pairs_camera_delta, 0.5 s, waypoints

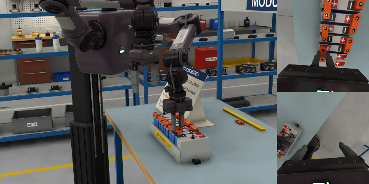R 23 -21 1211, 3 97 24, -52 22 -82, 110. L 159 146 1519, 3 97 25, 96 -10 25, 19. Base. Camera 638, -3 -97 -24

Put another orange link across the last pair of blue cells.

R: position x=+0 y=+0 z=+0 rotation rx=+0.0 ry=+0.0 rz=+0.0 | L: position x=+0 y=+16 z=+2 rotation rx=-0.5 ry=-1.0 rz=-0.2 grip=-19 | base forward=+0 left=+0 turn_left=+0.0
